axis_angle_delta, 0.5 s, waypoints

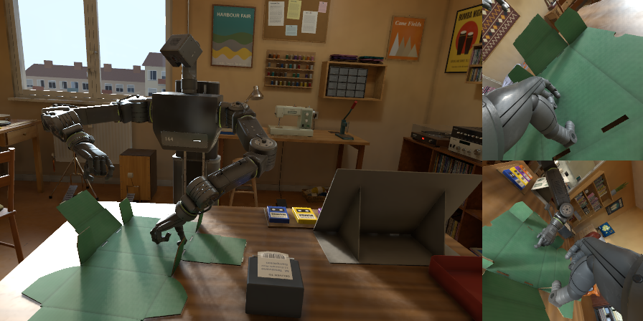R 564 -138 176, 22 15 -96, 26 94 21, 30, tips 13 10 91, 13 69 92, 5 37 62, -9 34 55, -18 33 51. L 580 73 4, 0 -1 -100, -3 100 -1, 33, tips 13 -9 93, 12 -71 94, 5 -37 62, -8 -34 55, -18 -33 50. Base. Camera 1424 346 494, -96 -8 -25, -10 99 6

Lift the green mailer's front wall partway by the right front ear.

right position: 0.1 0.0 -0.1; gripper: 3.0; thumb: 0.0 0.0 -0.1; index: 0.0 0.0 0.0; middle: 0.0 0.0 0.0; ring: 0.0 0.0 0.0; little: 0.0 0.0 -0.1
left position: -2.4 -6.0 2.9; rotation: 0.41 0.91 0.07 0.2; gripper: 5.0; thumb: 0.0 1.3 1.2; index: 0.0 -1.1 1.2; middle: 0.0 0.0 0.0; ring: 0.0 0.0 -0.1; little: 0.1 0.0 0.0
